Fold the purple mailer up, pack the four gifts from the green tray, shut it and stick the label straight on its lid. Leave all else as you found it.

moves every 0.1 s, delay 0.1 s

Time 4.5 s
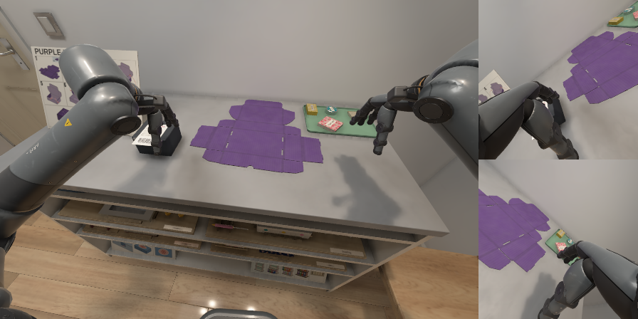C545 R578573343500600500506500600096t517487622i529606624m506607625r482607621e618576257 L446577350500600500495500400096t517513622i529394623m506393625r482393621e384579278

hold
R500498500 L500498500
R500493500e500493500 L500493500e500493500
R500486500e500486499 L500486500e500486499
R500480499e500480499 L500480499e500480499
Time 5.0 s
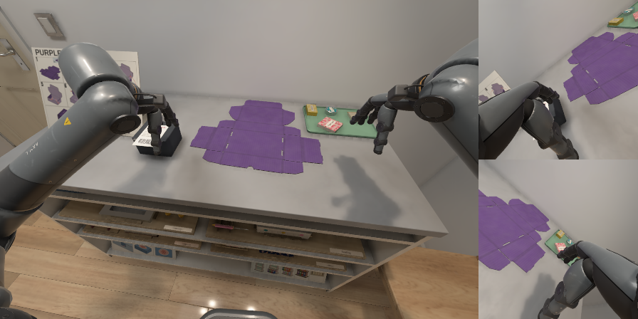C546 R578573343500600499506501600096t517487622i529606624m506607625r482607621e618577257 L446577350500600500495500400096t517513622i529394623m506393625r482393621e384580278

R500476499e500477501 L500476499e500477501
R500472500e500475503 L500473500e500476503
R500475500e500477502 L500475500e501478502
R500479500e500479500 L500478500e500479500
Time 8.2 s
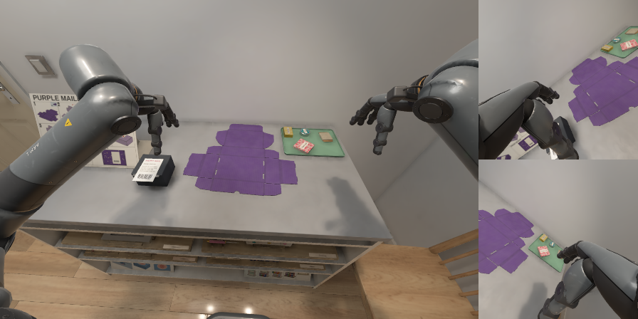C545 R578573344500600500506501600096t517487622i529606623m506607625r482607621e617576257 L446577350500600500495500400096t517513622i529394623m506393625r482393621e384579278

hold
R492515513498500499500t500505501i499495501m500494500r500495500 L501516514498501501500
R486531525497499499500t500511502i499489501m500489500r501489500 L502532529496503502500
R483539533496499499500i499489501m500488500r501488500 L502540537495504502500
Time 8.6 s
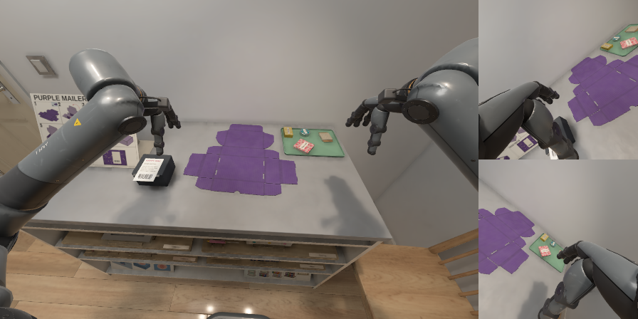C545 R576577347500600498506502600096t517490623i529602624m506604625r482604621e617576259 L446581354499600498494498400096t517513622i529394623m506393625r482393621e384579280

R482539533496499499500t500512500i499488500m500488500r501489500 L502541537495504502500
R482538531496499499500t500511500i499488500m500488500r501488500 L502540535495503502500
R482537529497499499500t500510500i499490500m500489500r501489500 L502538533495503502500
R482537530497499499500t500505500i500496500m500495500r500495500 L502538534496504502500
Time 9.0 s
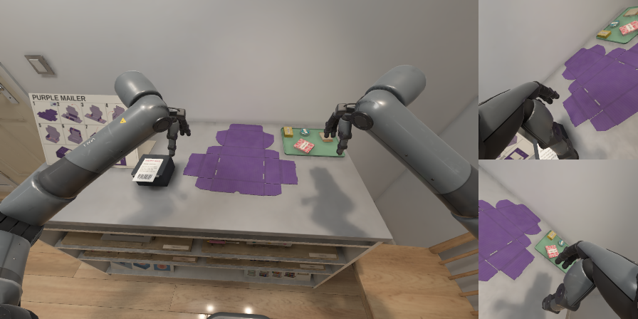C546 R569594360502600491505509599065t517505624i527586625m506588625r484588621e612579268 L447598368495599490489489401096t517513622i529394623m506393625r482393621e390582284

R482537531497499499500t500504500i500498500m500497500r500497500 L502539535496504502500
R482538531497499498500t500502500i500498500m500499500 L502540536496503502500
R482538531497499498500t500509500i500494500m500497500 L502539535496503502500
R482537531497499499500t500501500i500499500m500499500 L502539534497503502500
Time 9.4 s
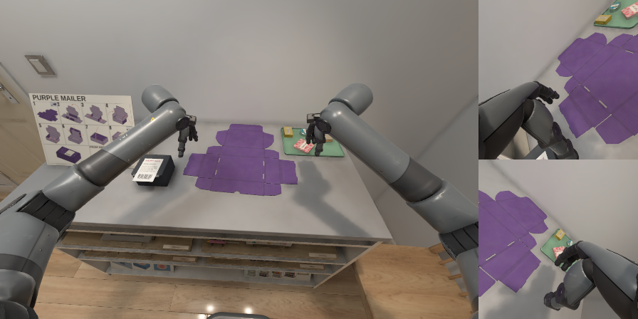C546 R562610373504599485504515599056t517510624i527582625m506583625r484583621e602583278 L447615383492598482484481403096t517513622i529394623m506393625r482393621e399584292

R482537530497499499500i500501500 L502539534498503502500
R483537530497499499500 L501539535498502502500
R483537530497499499500 L501537532499502501500
R483537530497500499500 L501533521
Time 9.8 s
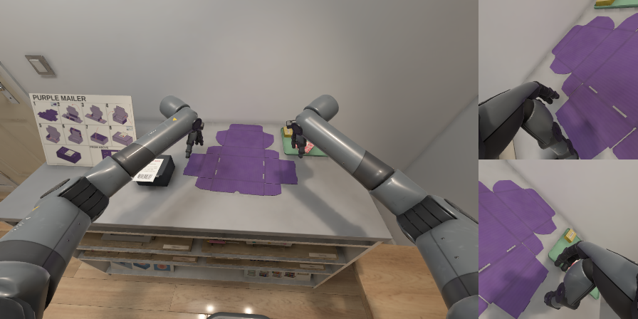C545 R554626386505598479503521598054t517511624i527582625m506582625r484583621e590585289 L447631397489597477481475405096t517513622i529394623m506393625r482393621e412584301

R483536528498500499500 L501528509
R489532517 L499516502501500501500
R495527507501499499500 L499505500
R500516501
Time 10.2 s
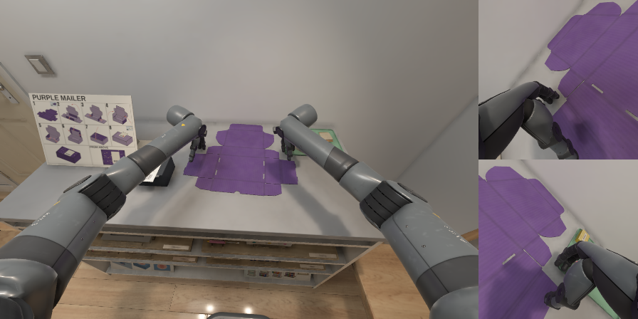C546 R549640395506597475502525597054t517511624i527582625m506582625r484583621e575584297 L448641401488597477481475405096t517513622i529394623m506393625r482393621e420585303

R501505500
R500501500
hold
hold
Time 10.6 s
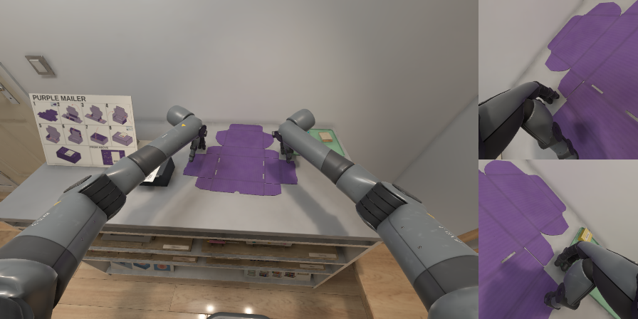C545 R549643395507597476502524597054t517511624i527582625m506582625r484583621e572585298 L448641401488597478481476405096t517513622i529394623m506393625r482393621e420585304

hold
hold
R499499500
hold
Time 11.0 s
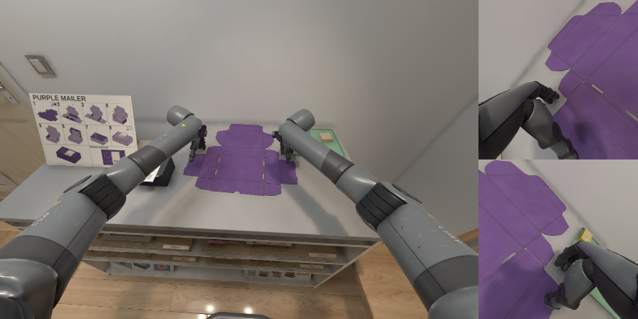C545 R549643395507597476502524597054t517511624i527582625m506582625r484583621e573585297 L448641401488597478481476405096t517513622i529394623m506393625r482393621e420585304

hold
hold
hold
R500501499 L500500499
R500502499 L500501499
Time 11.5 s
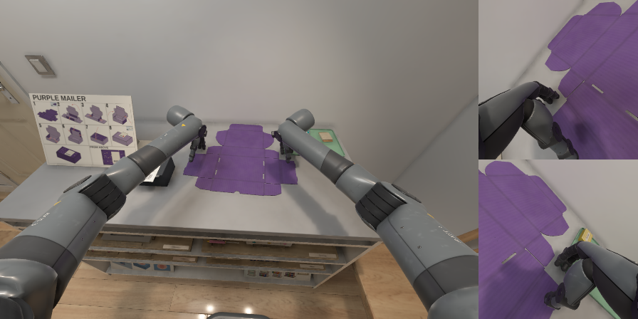C545 R548643395507597476502524597054t517511624i527582625m506582625r484583621e572585298 L448641401488597478481476405096t517513622i529394623m506393625r482393621e420585304

R500502499 L499502500
R500502500499500500500 L499503500
R500503500
R500503499 L499502500
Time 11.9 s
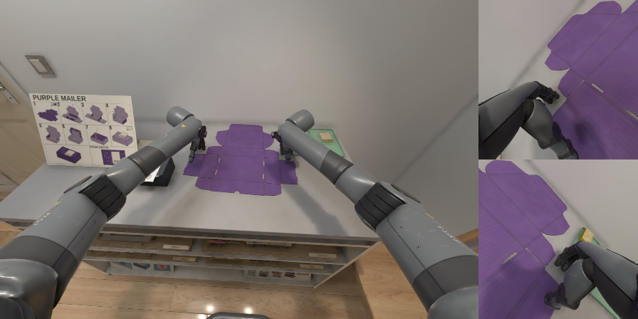C545 R548644396507597476502524597054t517511624i527582625m506582624r484583621e572586298 L447642401488597478481476405096t517513622i529394623m506393625r482393621e420585304

L499503500
R501503499
R501503497m500502501 L500502497
R500503492 L499502494
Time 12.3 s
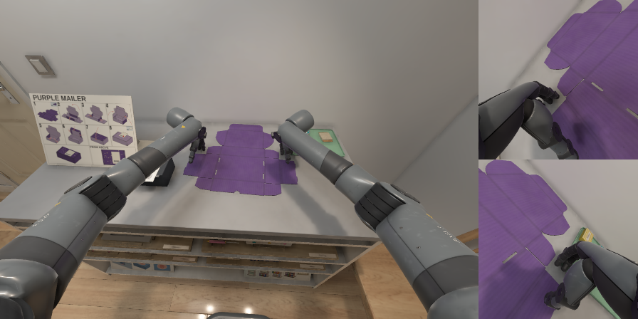C545 R548644395507597476502524597054t517511624i527582625m506582624r484583621e572586298 L447643401488597478481476405096t517513622i529394623m506393625r482393621e420586304

R499503489 L498503491
R499501489m500501500 L498503489
R501500488m500500499 L500502486499499500500
R504500486m500499500 L503502482m500503501
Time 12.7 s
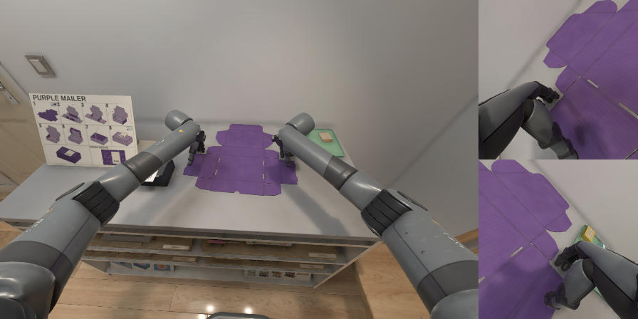C545 R548644391507597476502524597055t517511624i527582625m506584625r484583621e575588295 L447643397488597479481477405096t517513622i529394623m506391624r482393621e416588301

R507502481m500499500 L505503476
R508502475500499500500 L507503470499499500500m500503501
R508502471 L507503464m500503501
R508502468499498501500 L508503461498498500500m500503501
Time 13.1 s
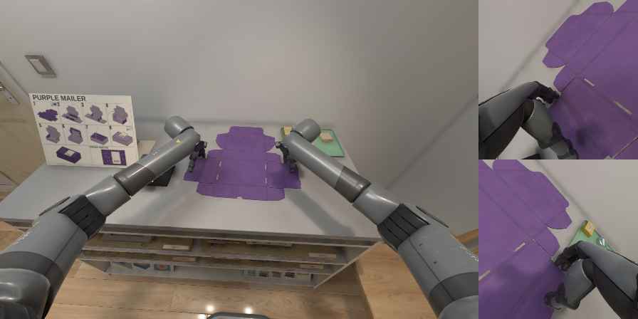C545 R551645382507597476501524597055t517511624i527583625m506583625r484583621e583592289 L449643387488597480482478404096t517513622i529393623m506392624r482393621e409592295

R508502467 L507503461m500503501
R507502467499499500500 L506504461498499500500i500502501
R506503468499499500500 L505504461498499500500
R505503469498498500500 L504504463497498500500
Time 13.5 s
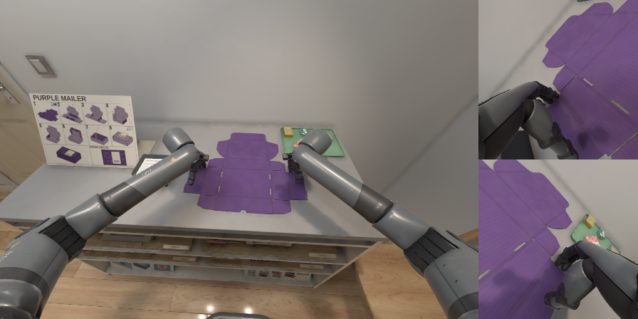C545 R554645368507597477499523597055t517511624i527583625m506583625r484583621e593596278 L452643371489597480484478404096t517513622i529393623m506393625r482393621e402596285

R504503472 L503504467
R504503477 L503504472497499500500
R503503484 L502504480i500502501
hold
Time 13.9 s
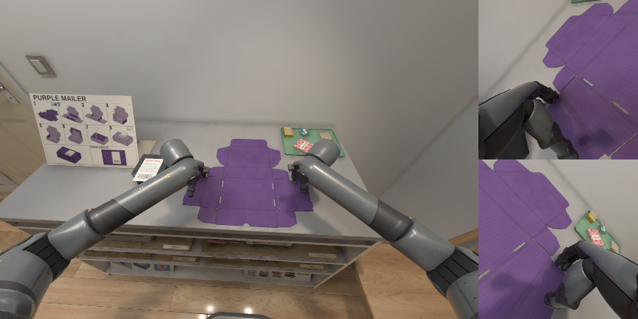C545 R555645357507597477498524597055t517511624i527583625m506583625r484583621e600597269 L454643359490597479486478403096t517513622i529393623m506393625r482393621e397599277

Lm500501500
L499504499
Ri500499500
B496500500
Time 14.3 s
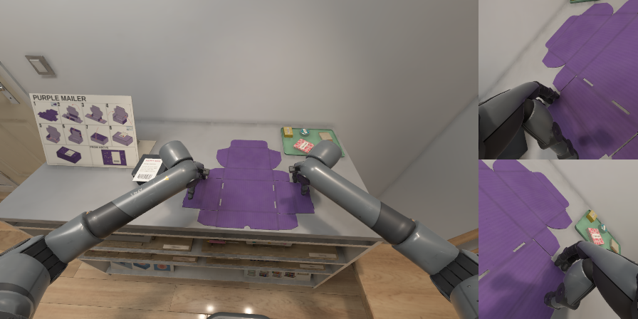C545 R555645356507597476498524597055t517511624i527582625m506583625r484583621e600597267 L454643357490597479486478404096t517513622i529394624m506393625r482393621e396599276

B484500500
B468500500
R500503494499499499500 B455500500
Lm500504501 B449500500
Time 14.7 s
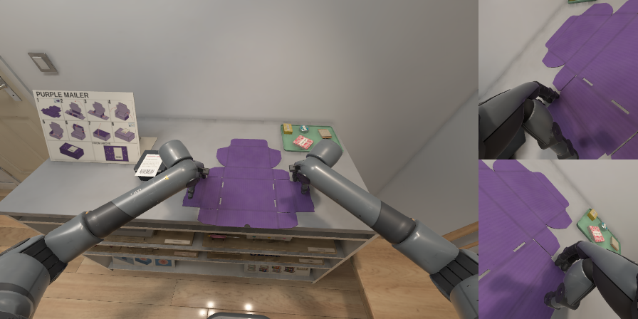C546 R555645356507597476498524597055t517511624i527583625m506583625r484583621e600597268 L454643357490597479486478404096t517513622i529394623m506391624r482393621e396599277

Ri500498500 Lm500504501 B450500500
L500504500 B458500501
B472500501
Lm500502501
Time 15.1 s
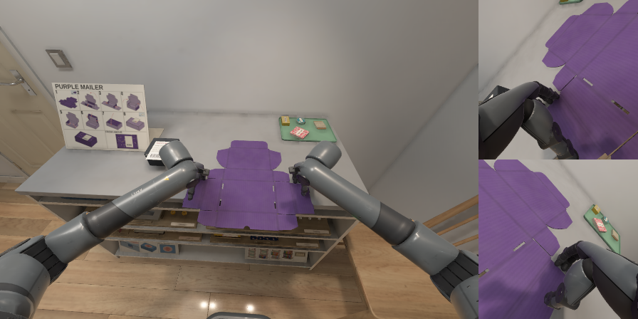C545 R556645357508597476497524597054t517511624i527582625m506583625r484583621e601597270 L454643358490597479486477404096t517513622i529395624m506394624r482393621e396599279

hold
Li500499500m500501501
R500501502i500501500
Ri500504501 Li501495498m500496500
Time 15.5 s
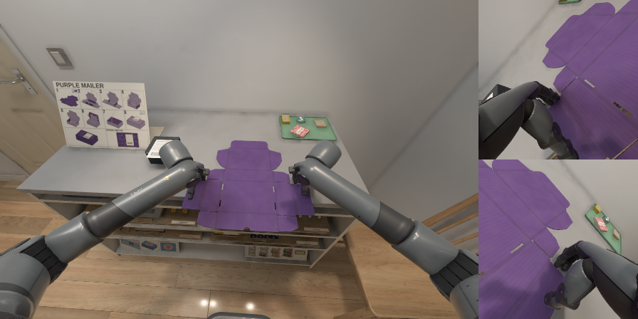C545 R555645356508597476497525597053t517511624i526578624m506583625r484583621e600597267 L454643357490597478486477404096t517513622i529398625m506398626r482393621e396599276

Ri500504501 Li501495498m500496499
Ri500503500 Li501495498m500496499
Ri500504500 Lm500495499
hold
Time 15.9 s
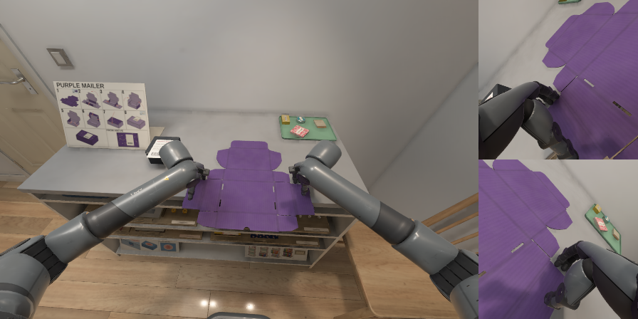C545 R555645356508597476497524597054t517511624i527581625m506583625r484583621e600597268 L454643357490597478486477404096t517513622i529394623m506396625r482393621e396599276

Lm500494499
R500499502i500504500 L500499502500500500500m500493499
R499493504500499500500 L501492504501500499500i500502501
R497487506500496501500 L503485505503501498500m500498500
R493488506501490502500i500499500 L507484502507502494500m500502500
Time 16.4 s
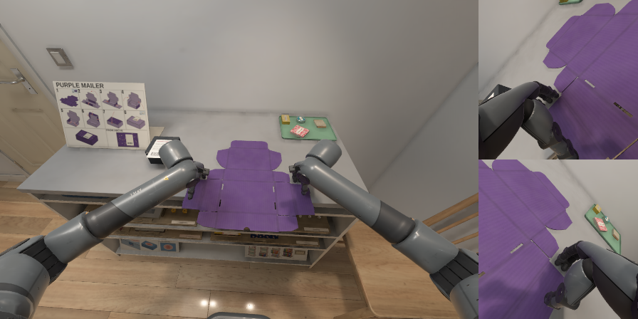C545 R555644356508597476496525597056t517511624i527584625m506583625r484583621e600597268 L454642357490597479486478403096t517513622i529392623m506390624r482393621e396599276

R489493505501486502500i500498500 L510486499511503491500m500503501
R487496505501483502500 L513488495513504490500
R486497506501482503500 L514490492514504490500
R486498506501483503500 L516492487514504490500m500501500
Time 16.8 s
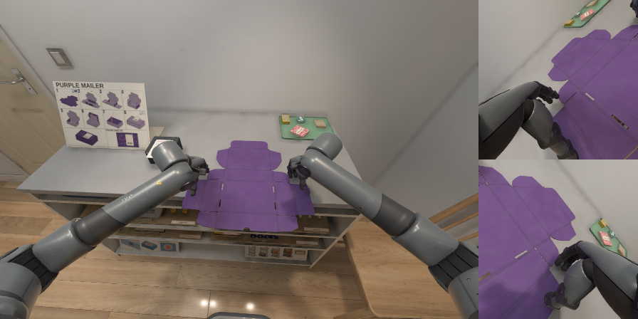C545 R551640359510597479477523595055t517511624i527583625m506583625r484583621e600595271 L459636358500600494480494402096t517513622i529394623m506392625r482393621e393600271

R486499506502483503500 L517492483514505489500
R486499506502482504500 L518492480514505489500
R485498506501482504500 L518493476514505490500
R486499507501483503500 L520495472514505491500
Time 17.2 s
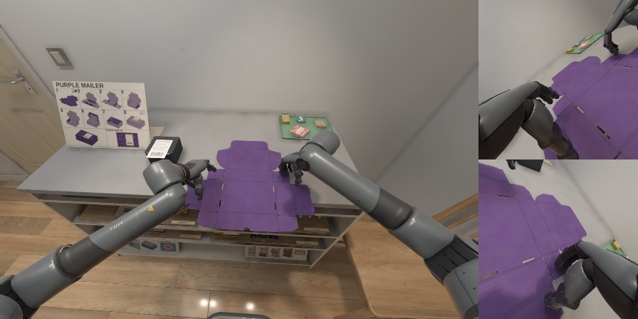C545 R545640362510598483452519586055t517511624i527583625m506583625r484583621e599594273 L466632352516598514474518405096t517513622i529394623m506393625r482393621e391604257

R486500507501483503500 L521497470514505491500
R486499507501482503500 L521499468515506490500
R485499506502482503500 L521501466515506491500
R485500506502483503500 L521502464515506492500
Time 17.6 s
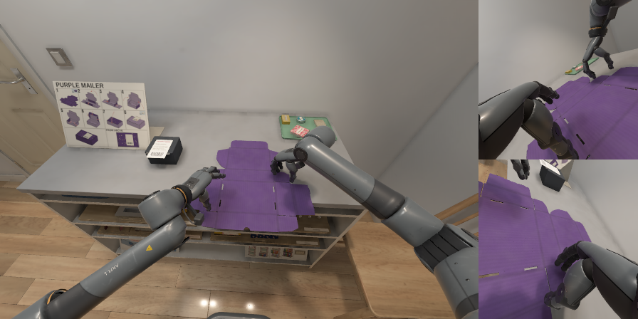C545 R540640365510599487433516572055t517511624i527583625m506583625r484583621e596592278 L474631342528591530470538412096t517513622i529394623m506393625r482393621e393610238

R485500506501483503500 L521504464515506492500
R486500507501482503500 L520508465515507492500
R485500507501482503500 L518512467515507493500
R485501507501483503500 L516516471515508494500
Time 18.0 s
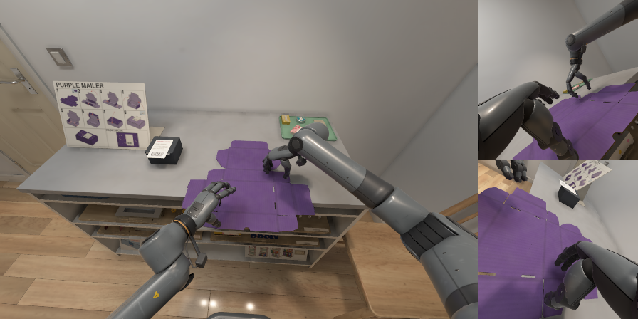C545 R533639368508599492414511549055t517511624i527583625m506583625r484583621e591591284 L485632325544576547468562428096t517513622i529394623m506393625r482393621e404613214

R485500506501483503500 L513520476515508495500
R485500507502482503500 L509525485515508496500
R485500507502482503500 L504528494515508497500
R485501507501483503500 L500530507513508497500
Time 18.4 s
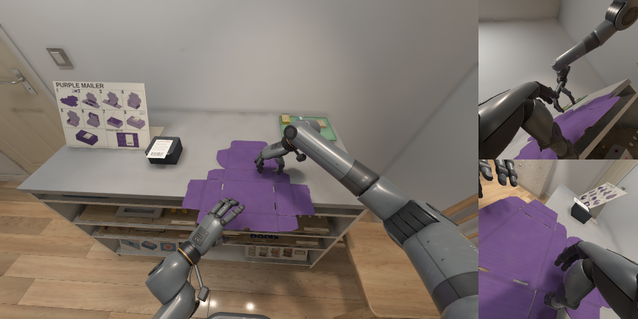C545 R526640371505600496403506525055t517511624i527583625m506583625r484583621e584589290 L491639315555561557466579448096t517513622i529394623m506393625r482393621e418613200

R486503507501485502500 L498527519511507498500
R491509504501490501500 L503516527506504499500
R496514502500495501500 L508505527
R499510500 L507500516
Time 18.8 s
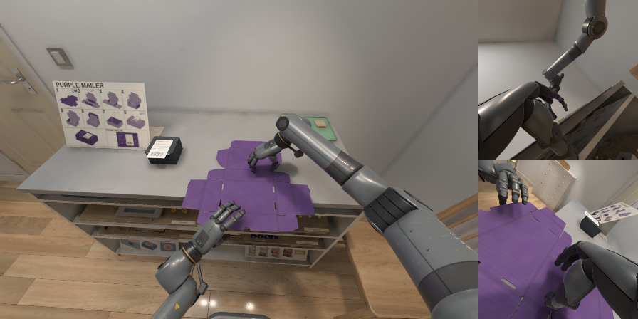C546 R521641373502600498400502504055t517511624i527583625m506583625r484583621e576587295 L491649322562549561465587465096t517513622i529394623m506393625r482393621e421619210

hold
hold
hold
hold
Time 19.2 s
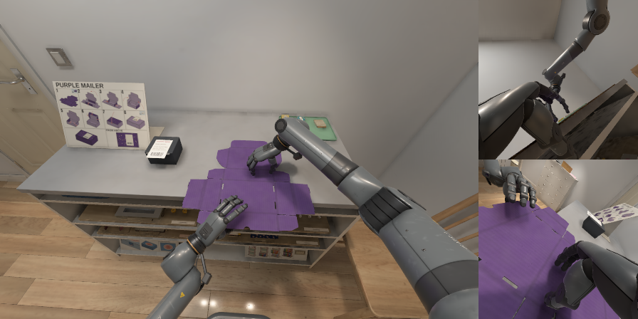C545 R520644374502600498400502502055t517511624i527583625m506583625r484583621e574587296 L493649326562550561465587465096t517513622i529394623m506393625r482393621e421621214

hold
R502500500
R502500500
hold
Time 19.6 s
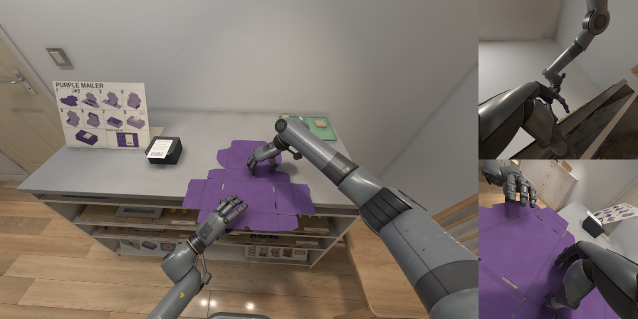C546 R520644374502600498400502503055t517511624i527583625m506583625r484583621e574587296 L493649326562550561465587465096t517513622i529394623m506393625r482393621e421621214

hold
hold
R504502501
R510504501
R510506500501500500500
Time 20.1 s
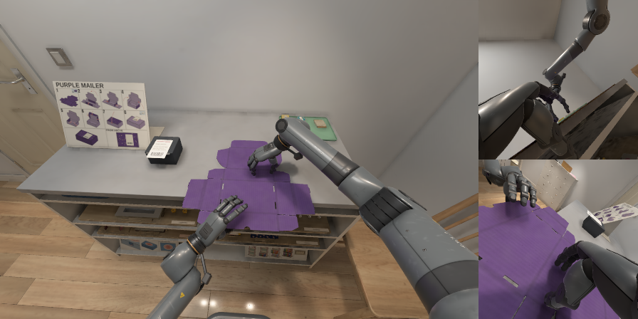C545 R521644374502600498400502503055t517511624i527583625m506583625r484583621e575587296 L493649326562550561465587465096t517513622i529394623m506393625r482393621e421621214

R505507500
R501507500
R500507500
R500508500
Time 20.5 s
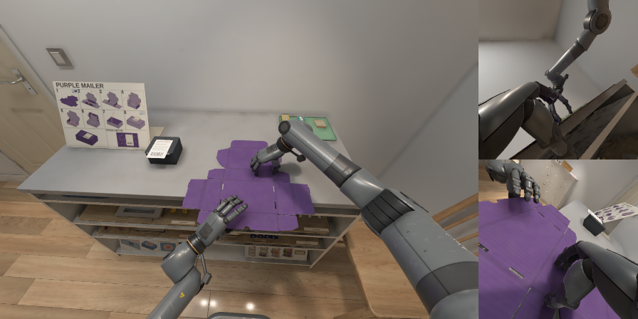C545 R523646374501600499400501502055t517511624i527582625m506582624r484583621e575588295 L493649326562550561465587465096t517513622i529394623m506393625r482393621e421621214

R501508500
hold
Rm500502500
hold
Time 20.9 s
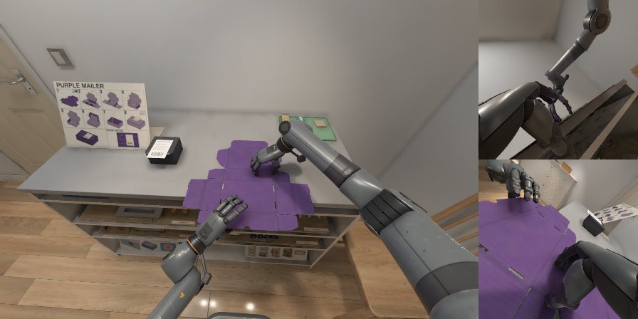C545 R523647375500600499400500502054t517511624i527582625m506581624r484583621e575588296 L493649326562550561465587465096t517513622i529394623m506393625r482393621e421621214

L504496501
Rm500502501 L511487501500500501500
L512476502500499501500
L507466503499497502500
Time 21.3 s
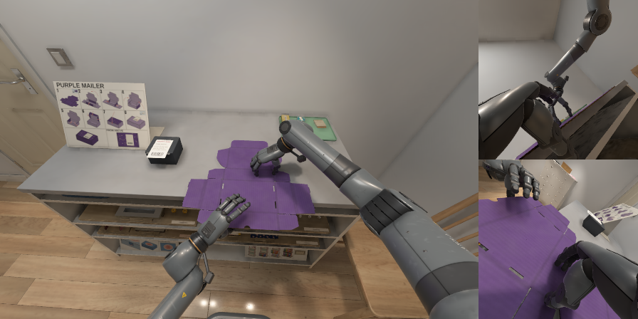C545 R524647375500600499400500502055t517511624i527582625m506582624r484583621e575588296 L496645326561550561464586465096t517513622i529394623m506393625r482393621e422621214

L502460504498495502500
L500459505497495502500
Rm500502501 L501460509497495502500
L502460514497495502500
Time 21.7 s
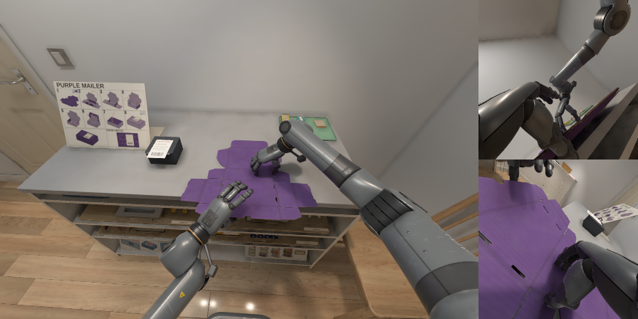C545 R523647375500600499400500503055t517511624i527582625m506582624r484583621e575588296 L497629328556554563464584460096t517514622i529394623m506393625r482393621e419619213

Ri500501501 L501462518497495503500
L502464521496495503500t500498501
L502466525496495503500
Ri500502500 L502468527496494503500e484500551
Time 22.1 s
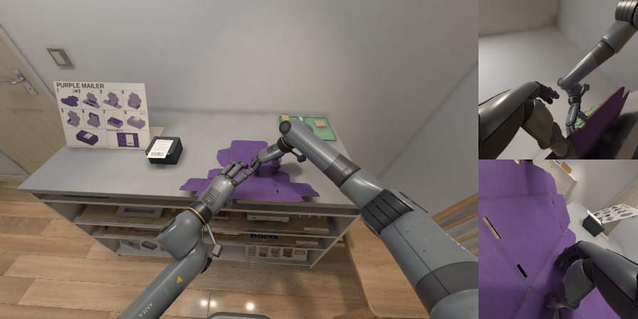C545 R524646375500600499400500503055t517511624i527582625m506583625r484583621e575588296 L497613336549560564464580452096t517514621i529394623m506393625r482393621e413620223

Rm500502500 L503471530495494503500e488497556
L503474533495494504500t499497501e495496556
L502478535495495504500
L502483534495495503500
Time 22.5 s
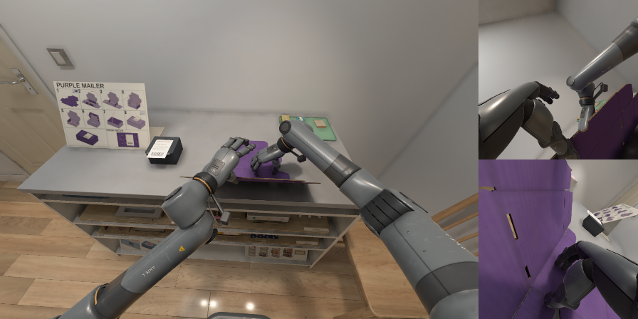C545 R524647375500600499400500503055t517511624i527582625m506583625r484583621e575588296 L498600348540566564465575444096t517513622i529394623m506393625r482393621e409620246

L502486533496495502500
L502487532496495502500
L501491524497497502500
hold
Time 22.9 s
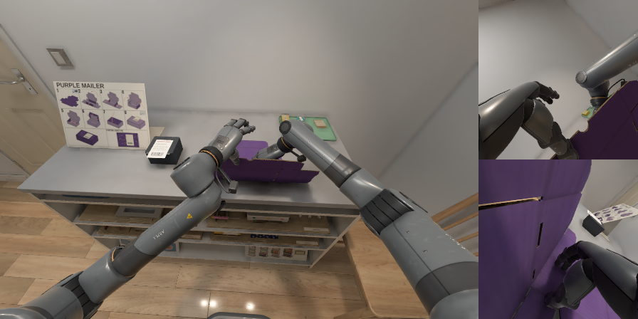C545 R524647375500600499400500503055t517511624i527582625m506583624r484583621e575588296 L499594362533571562467570437096t517513622i529394623m506393625r482393621e412617264

L499505492502501500500
L498512474504504498500
L497519464505506497500
Rm500501501 L497522462506506497500t500499500
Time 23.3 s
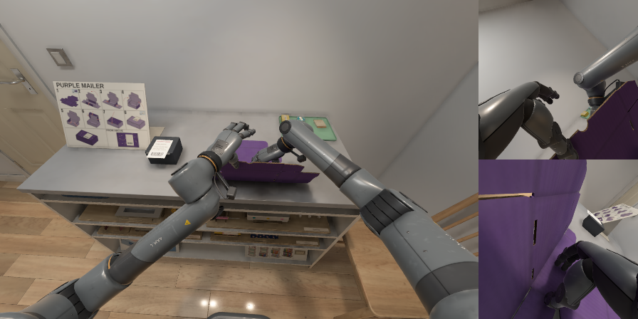C545 R524647375500600499400500503055t517511624i527583625m506583624r484583621e575588296 L498597355536569563465572440096t517512622i529394623m506393625r482393621e411618261

R500502500 L497525465505506496500
R500492500499500497500 L498529467505506496500
R500483499 L498532470505506496500
R500477497500500498500i500499500m500499500 L498534472505506497500t500501500
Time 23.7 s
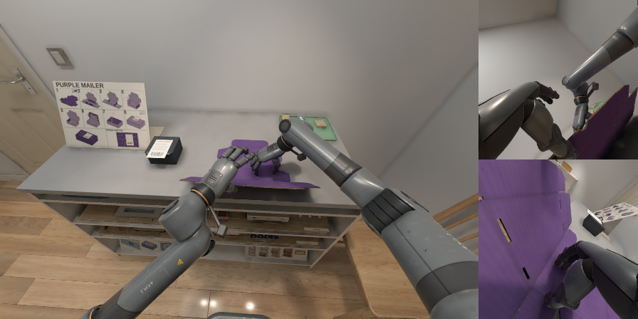C546 R524644374502600498400502503056t517511624i527584625m506584625r484583621e575588295 L498608339545562564464578449096t517512622i529394623m506393625r482393621e410620236

R500482487502501499500m500499499 L498536475504506497500
R499490473505502499500 L498539478504506497500
R498496462507503499500 L499541483503506497500
R498497458508504499500 L500540488503505497500
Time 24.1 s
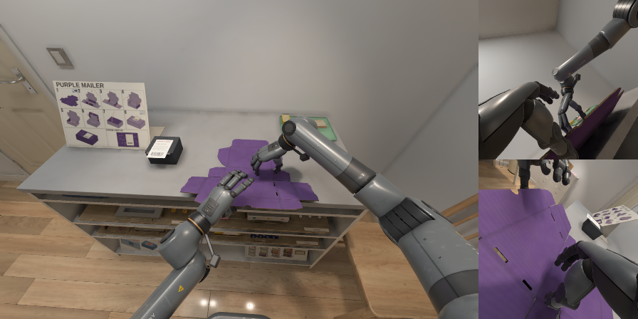C546 R524638366504600503400504505055t517511624i527583625m506583625r484583621e584589290 L497623329553556564464583458096t517513622i529394623m506393625r482393621e417620216

R498501462507503499500 L499537494502504498500
R498507471505502500500 L499536497501504498500
R498514483503501500500 L499536500501504498500
R499521493 L500536500501503499500
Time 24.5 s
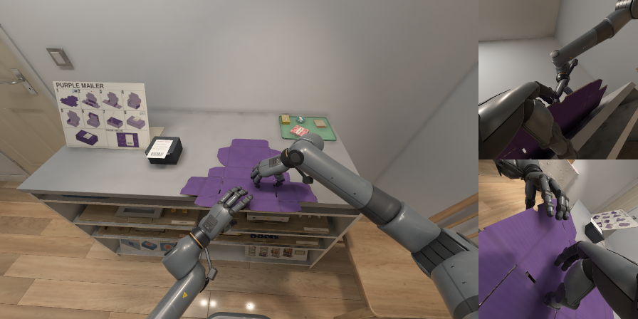C545 R523639353505599513401504510055t517511624i527583625m506583624r484583621e595595277 L497639327559552562464586463096t517512622i529394623m506393625r482393621e422620212

R500518499 L500527500501502499500
L500512500
R500501500 L500502500500501500500
hold
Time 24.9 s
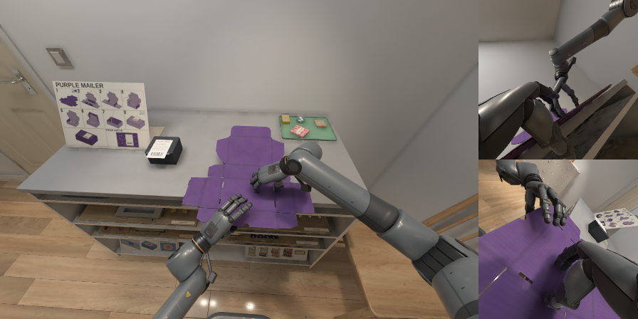C546 R523645351505599513401504510055t517511624i527583625m506583624r484583621e595597274 L496648327562550561465587465096t517512622i529394623m506393625r482393621e424622214

hold
hold
hold
R499503502500501501500
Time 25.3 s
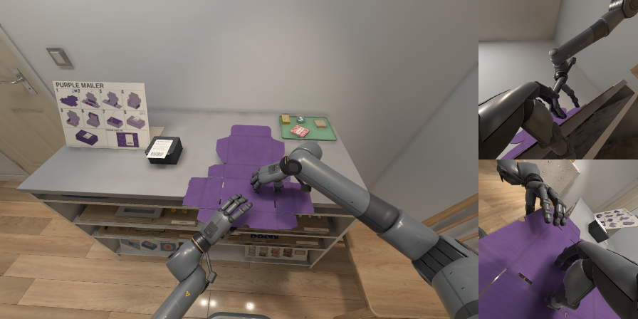C545 R523645351505599513401504510055t517511624i527583625m506583624r484583621e596597274 L496648327562550561464587465096t517512622i529394623m506393625r482393621e424622214

R498506503
R499507502500501501500
R501508501
R501509501i500501500
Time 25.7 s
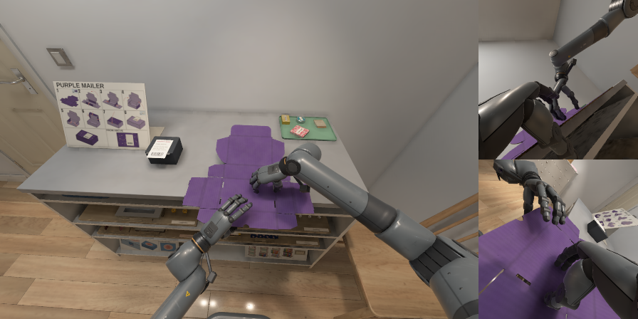C545 R522646353503599513401502511055t517511624i527581625m506583624r484583621e595598275 L497648327562550561464587465096t517512622i529394623m506393625r482393621e424622215

R501510501
Ri500502500
Ri500503500
hold
Ri500504501
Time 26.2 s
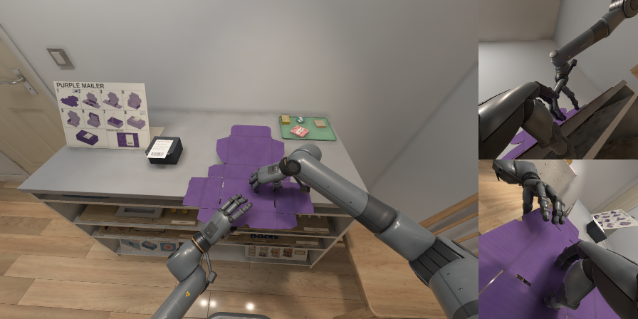C545 R522646353502599513401501511054t517511624i527581624m506583624r484583621e595598275 L496648327562550561464587465096t517512622i529394623m506393625r482393621e424622215

L500498502499499501500
R502510500i500504501 L499488504498496502500
R502511500i500505501 L499477506496493503500
L500471507493489506500
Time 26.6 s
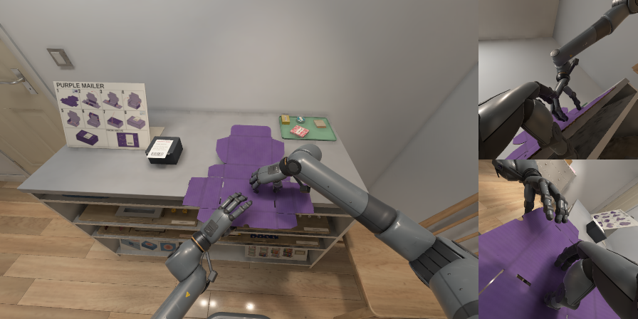C545 R522646353502599514401500511054t517511624i527581624m506583624r484583621e595598274 L496645328558552562464585462096t517513622i529394623m506393625r482393621e424621214

L501471508491487508500t500499500
Ri500505501 L502474513490486507500
R501512499 L501480517489486506500t499495502
L501483521489486506500e508508518
